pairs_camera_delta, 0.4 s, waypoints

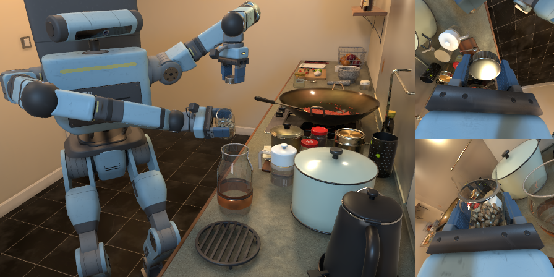R 62 -50 1080, 99 4 -15, -11 83 -55, 63. L 87 -208 1137, 3 92 39, -63 -29 72, 52. Camera 640, -3 -92 -40

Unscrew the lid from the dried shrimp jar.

R: position x=+26 y=+10 z=-7 rotation rx=+16.3 ry=+0.6 rz=-2.8 grip=-10 | L: position x=+0 y=+0 z=+0 rotation rx=+0.3 ry=+0.3 rz=+0.2 grip=-10
